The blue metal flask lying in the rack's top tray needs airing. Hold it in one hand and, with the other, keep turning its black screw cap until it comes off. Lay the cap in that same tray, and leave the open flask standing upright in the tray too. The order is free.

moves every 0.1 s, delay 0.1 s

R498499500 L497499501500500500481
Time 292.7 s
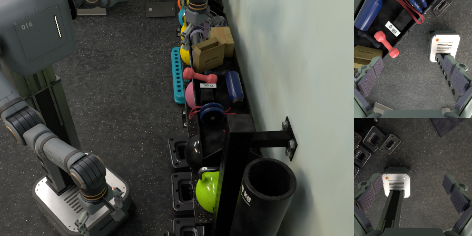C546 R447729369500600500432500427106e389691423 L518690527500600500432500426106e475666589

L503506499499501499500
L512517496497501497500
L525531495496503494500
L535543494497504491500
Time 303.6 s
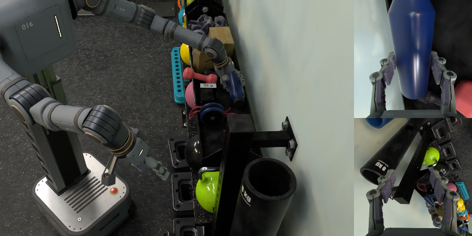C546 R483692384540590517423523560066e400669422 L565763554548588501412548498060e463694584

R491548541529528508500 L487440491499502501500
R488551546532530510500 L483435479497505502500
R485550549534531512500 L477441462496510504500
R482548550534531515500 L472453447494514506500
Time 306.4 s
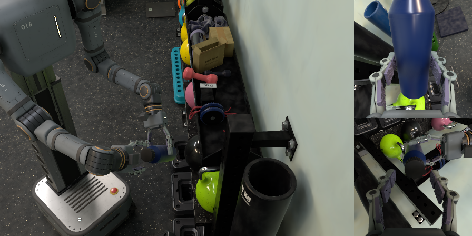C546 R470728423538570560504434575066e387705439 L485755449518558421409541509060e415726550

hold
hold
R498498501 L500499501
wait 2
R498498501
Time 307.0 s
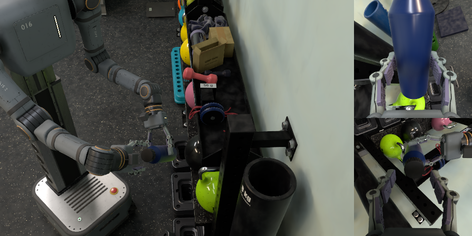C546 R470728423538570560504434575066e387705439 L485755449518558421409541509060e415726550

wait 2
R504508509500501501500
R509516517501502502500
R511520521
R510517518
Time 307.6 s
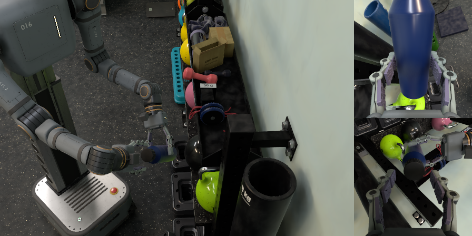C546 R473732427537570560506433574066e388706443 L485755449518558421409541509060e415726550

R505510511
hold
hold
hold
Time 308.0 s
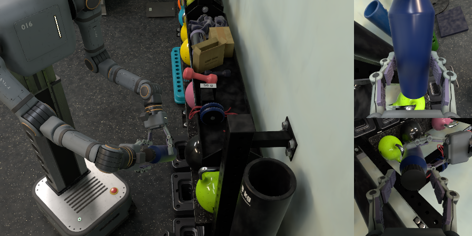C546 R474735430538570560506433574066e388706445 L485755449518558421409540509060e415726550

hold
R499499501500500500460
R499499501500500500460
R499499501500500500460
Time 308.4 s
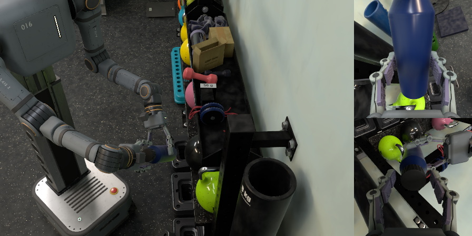C546 R474735430537570560507433574058e388706445 L485755449518558421409541509060e415726550

R498499500500500500460
R498499500500500500460
R498499500500500500490
R499499500498497498490
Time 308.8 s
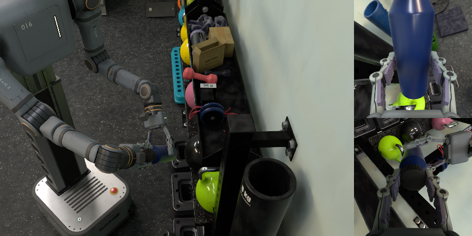C546 R474735430537570560506433574043e388706445 L485755449518558421409541510060e415726550

R499499500490483485490 L499498500500502501500
R498499500481466471500 L499498501501503503500
R498499500474452459500 L498498501503506504500
R499498501471447455500 L499498501503506505500
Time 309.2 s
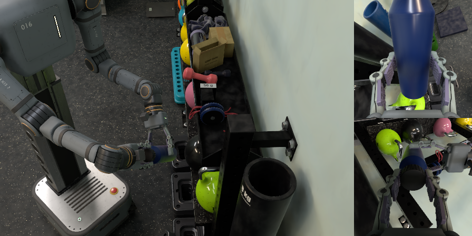C546 R474735430538570560467450580043e388706445 L485755449515559421409539512060e417726550

R499498501471446455500 L499498500503507505500
R499498501471447455500 L499499500504507506500
R498498501471447455500 L499498500505507506500
R498499501472446455500 L499498500505508506500
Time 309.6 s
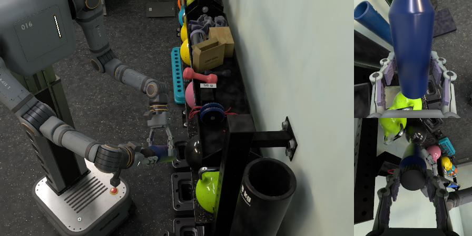C546 R474735430538570560412508546043e388706445 L485755449504563422408531521060e424725549

R498499501471446455500 L500498500505508507500
R498499501471446456500 L500498500505508507500
R498499501471447456500 L500498500505509508500
R498499501471447456500 L500498500505508508500
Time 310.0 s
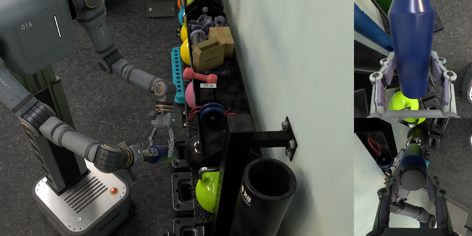C546 R474735430538570560423560478043e388706445 L485755449490567426408522533060e431724546

R498499500471447456500 L500498500506509508500
R498499500471446456500 L500498500506508508500
R498499500471446456500 L500498500506508508500
R497499500471447456500 L500498500505508508500
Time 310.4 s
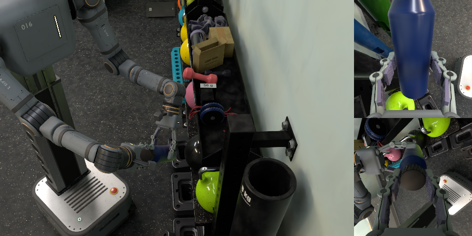C546 R474735430538570560503564424043e388706444 L485755448474570434411510545060e439722541

R497499500471447456500 L500497500505508508500
R497499500471447455500 L500497500505508508500
R497499500471447455500 L500498500505508508500
R498499499471447455500 L500498500504508508500
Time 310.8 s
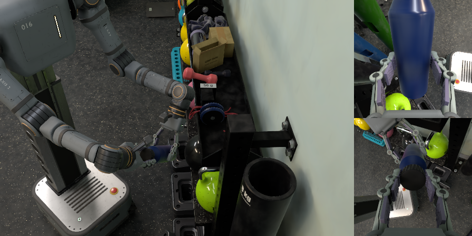C546 R474735430538570560574517434043e388706444 L486755448461571442416499555060e445719535

R498499499471447455500 L500498500504507508500
R498498499471447455500 L500498500503507507500
R497498499471447455500 L499498500503506506500
R497497498471447455500 L499498500503506505500
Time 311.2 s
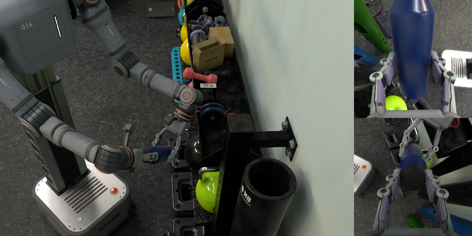C546 R474735429538570560592463486043e388706444 L486755448452570448421491561060e450716530

R496496498471447455500 L499497501502505505500
R497495498473450457500 L499497501502505504500
R497496498481465470500 L499498502
R498497499490481484500
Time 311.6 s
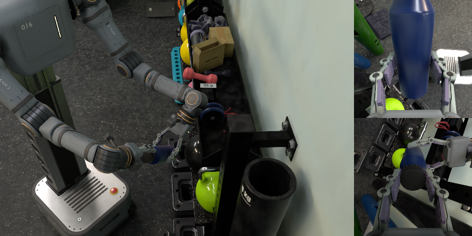C546 R473734429538570560551430550043e388706444 L486755448445569453425485565060e453713526

hold
hold
hold
R496495497
R494491494 L499500502
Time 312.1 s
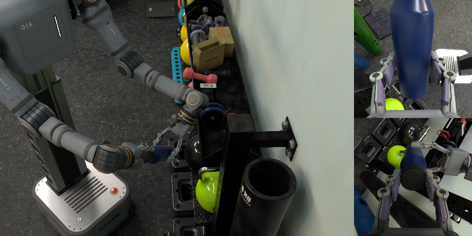C546 R473734429537571560548430553043e388706444 L486755448445569453425485565060e453713526

R492486490501500500500 L501505509503496499500
R491483491504501501500 L502511518506492498500
R491483494509501503500 L504517527510485496500
R493485500514502505500 L505519532511479494500
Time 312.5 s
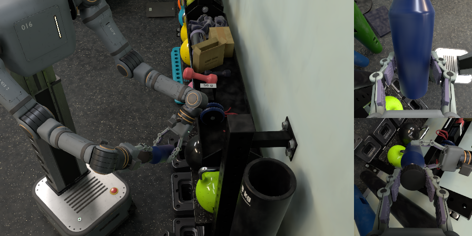C546 R471730425537569562549429551043e387705440 L487758451449572453422483560060e451715531

R495489506519503506500 L506517532511473492500
R497492509521504507500 L507513529509469490500
R498495511521504507500 L509506523506465489500
R499496512521503507500 L511499518502461488500
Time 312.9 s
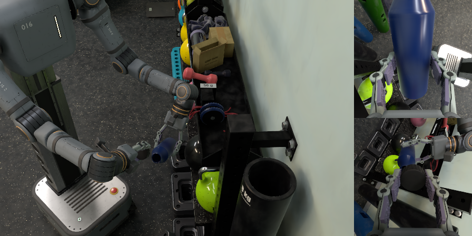C546 R470726427535557574556424533043e387703436 L489764462473582450405486529060e442721546

R499497513521504507500 L515487512497457487500
R500497514522504507500 L518477508491454486500
R500497514521504507500 L523464504485453485500
R500497514522504507500 L527455504480454484500
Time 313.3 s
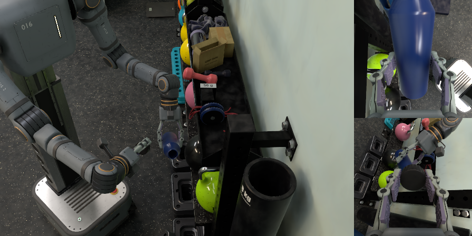C546 R471725432534540585564423510043e387702434 L495760466514581443402501478060e428724557

R500497513521504507500 L532446505476456484500
R500497514522504508500 L535441508473458483500
R501497514521503507500 L540440512471460480500
R501497514522503507500 L542442515471462478500
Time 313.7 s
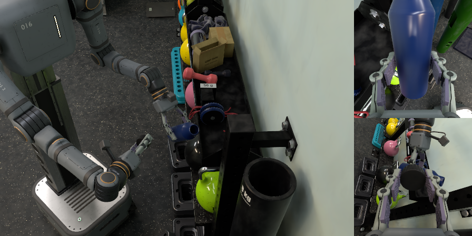C546 R471725437535517592571431486043e388702434 L508740469563554444432503427060e416725558

R501497513521504507500 L542453515475468477500
R500497513522504508500 L539466512480473477500
R500497513521504508500 L535483508487480479500
R500497513521504507500 L531497505492484481500
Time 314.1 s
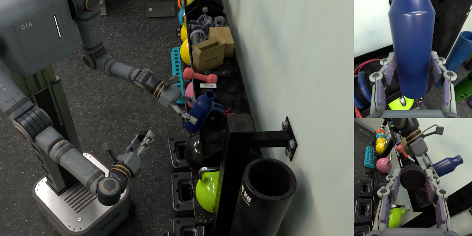C546 R472724441539497592576444466043e387703436 L523727474590520461461495408060e412725552

R500498512519503506500 L527511503496489485500
R500498512518503506500 L523523501499491487500
R500497510516502505500 L518536500500494490500
R500497509514502505500 L513545500501496493500
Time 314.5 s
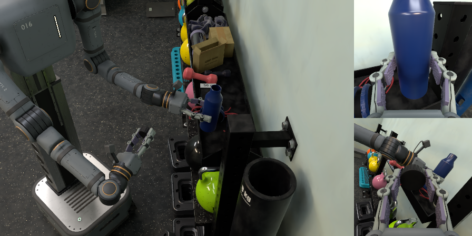C546 R473724444543482589578458454043e386706439 L531732474595504470470497405060e417726546

R499497507512502503500 L507549500
R498498506509502503500 L503547500501499499500
R498498504 L500537500
L499526500
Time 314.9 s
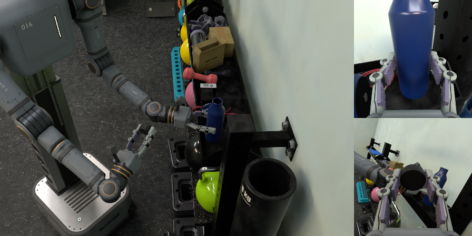C546 R473723447546472584578468447043e385708442 L534748474596500472472500404060e421726543

R498498501501500500500 L499516500
L499510500
L499505500
hold
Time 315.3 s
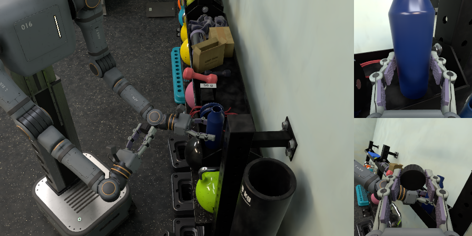C546 R473723447546471584578469446043e385708442 L534755474596500473473500404060e422725541

hold
hold
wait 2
L499499500501500499523
hold
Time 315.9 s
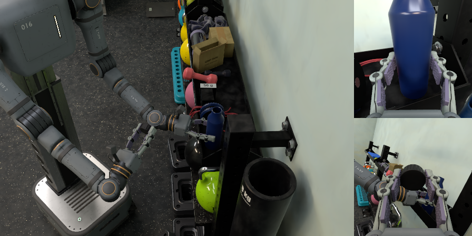C546 R473723447546471584578469446043e385708442 L534755474596501473473500404060e422725541

hold
L498499501500500500500
hold
hold
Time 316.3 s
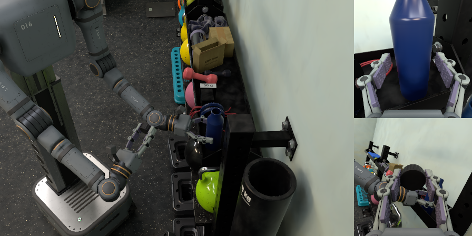C546 R473723447546471584578469446043e385708442 L534755474596500473473501404083e422725541

L495498502
L488497504
L478495506500500501500
L470492507499502502500
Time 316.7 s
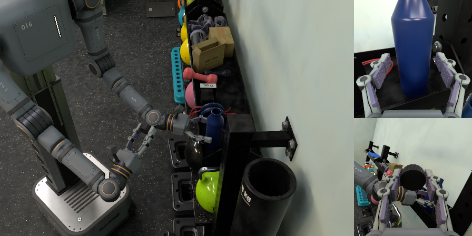C546 R473723447546471584578469446043e385708442 L529754476596501473473500404083e419726543

L466489507499505505500
L466487506498509509500
L470485503498511511500
L476485500497512512500
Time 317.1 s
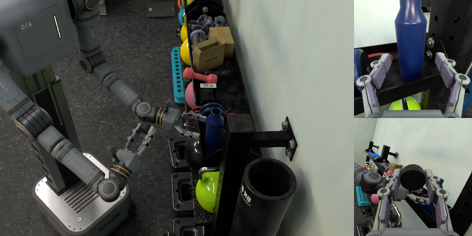C546 R473723447546471584578469446043e385708442 L519751477593509465465496406083e408725551

L483486498497512511500
L487488497498511510500
L489489497498511509500
L489489497498511509500
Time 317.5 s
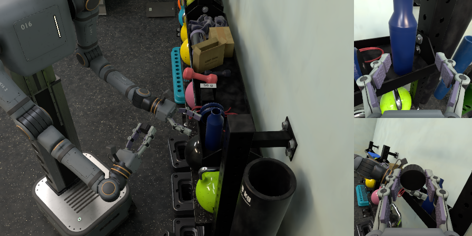C546 R473723447546471584578469446043e385708442 L514747476586520453454488412083e406724558

L489489497497511510500
L488488496497512512500
L486487495497515515500
L483484494497518517500
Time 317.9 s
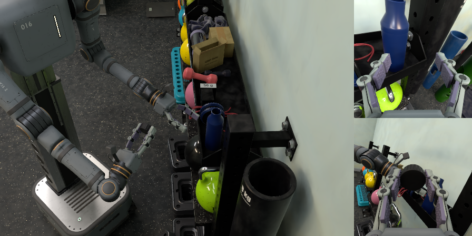C546 R473723447546471584578469446043e385708442 L510743475573530439443477421083e411722567

L481481493496520519500
L480481493496521520500
L479480493496522521500
L479480494496522522500
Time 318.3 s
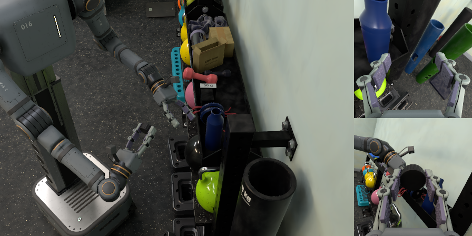C546 R473723447546471584578469446043e385708442 L504737473551540424435461435083e426716581

L479479494496522522500
L479479495496522522500
L479478494496523523500
L477476494496525525500
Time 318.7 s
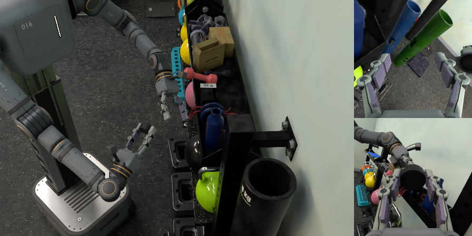C546 R473723447546471584578469446043e385708442 L497730470514546412434438458083e445703590

L474472492495528528500
L469468489494532532500
L465471483493531531500
L464478474494526526500
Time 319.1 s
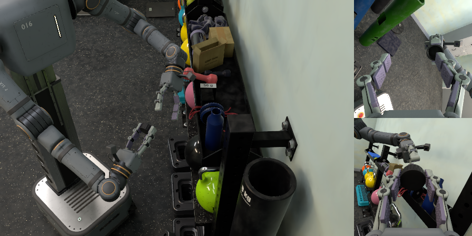C546 R473723447546471584578469446043e385708442 L486720466468536412450415484083e453705581

L467490469496518517500
L473499467499510509500
L480504472
L486505479
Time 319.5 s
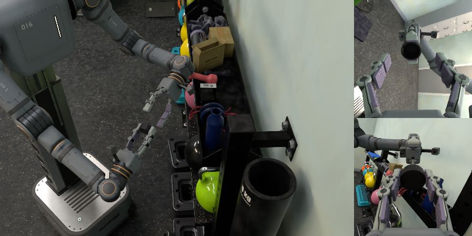C546 R473723447546471584578469446043e385708442 L478720455453529417459409492083e448717561

L491504487
L495502493
hold
hold
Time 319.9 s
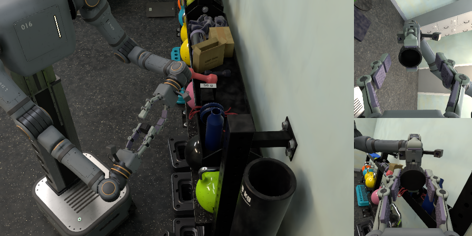C546 R473723447546471584578469446043e385708442 L476721453453529417459409491083e446719557

hold
L497502499500500500460
L496504497500500500460
L496505496500500500460
hold
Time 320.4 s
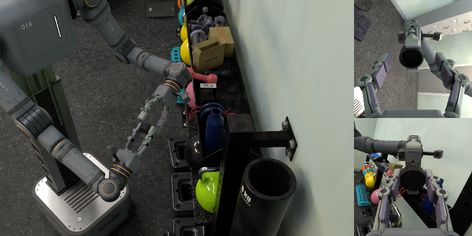C546 R473723447546471584578469446043e385708442 L476722452453529416459409491074e445719556

L499500499500500500460
L499499500500500500460
L499498501500500500460
L498498501500500500490
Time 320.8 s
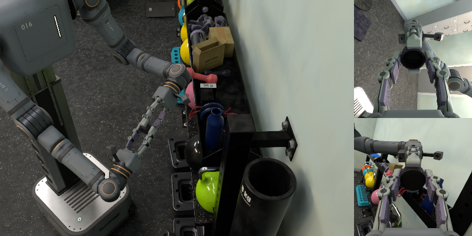C546 R473723447546471584578469446043e385708442 L476723451453529417459409491044e445719555

L498498500500500500490
L498499500500500500490
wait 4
R499499500500500500537
hold
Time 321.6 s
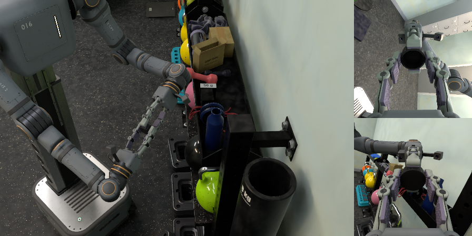C546 R473723447546471584578469446043e385708442 L476723451453529417459409491044e445719555

hold
hold
hold
hold
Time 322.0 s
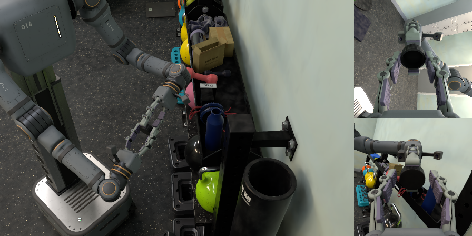C546 R473723447546471584578469446075e385708442 L476723451453529417459409491044e445719555

hold
hold
L503497506
L509493517
L520493531504499501500
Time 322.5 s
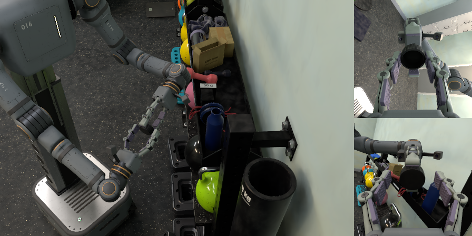C546 R473723447546471584578469446080e385708442 L476722452453529417459409491044e446719557

L534496543511498503500
L547503549519495505500
L555509551526493505500
L559514551530490503500
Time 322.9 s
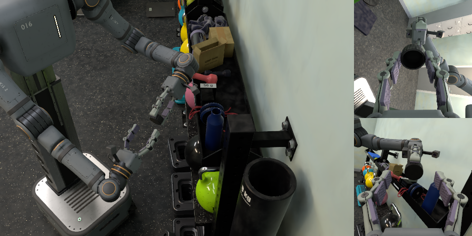C546 R473723447546471584578469446080e385708442 L488722467455539420463410477044e457708569

L560516551532489500500
R497498500 L559517552531487497500
L558516554530486495500
L557515557528485494500
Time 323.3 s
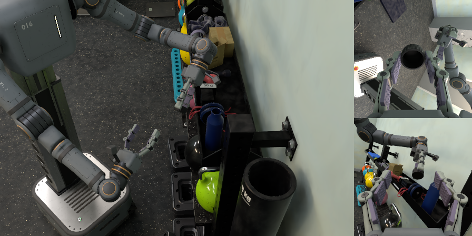C546 R473723447546471584578469446080e385708442 L509727484464565433469424442044e466699573

L556514559527485492500
L554515560526485492500
L552515561525485491500
L550516562524485491500
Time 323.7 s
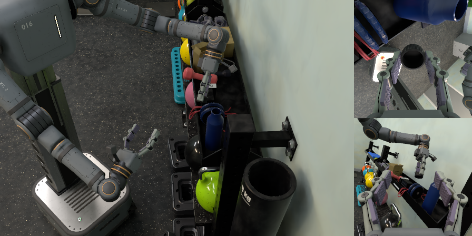C546 R473723447546471584578469446080e385708442 L529733505480585452476448418044e471693574

L548517564524486491500
L544522565523487492500
L539527566522488493500
L532536564521489494500
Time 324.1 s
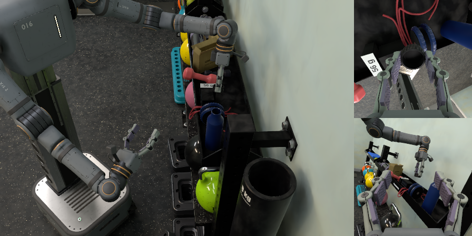C546 R473723447546471584578469446080e385708442 L547741530495597477489477403044e474690572

L525545559520491495500
L517551548517494497500
L509554534512496498500
L503548519508498499500
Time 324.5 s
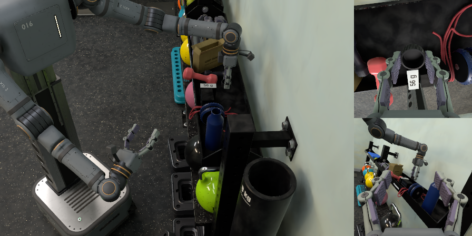C546 R473723447546471584578469446080e385708442 L554755546499600495497495400044e475692566

L499537508
L498524501
L497515500
L497508499
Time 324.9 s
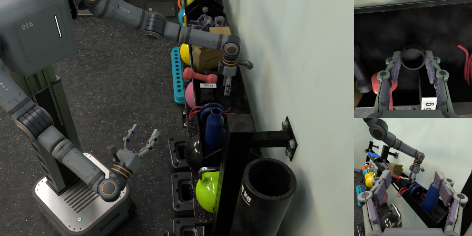C546 R473723447546471584578469446080e385708442 L555768550500600500498500400044e476693560

hold
hold
hold
hold
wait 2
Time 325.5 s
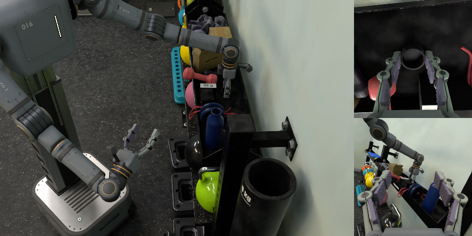C546 R473723447546471584578469446080e385708442 L555769550500600500498500400044e476694560

L497498499
hold
hold
L497498500
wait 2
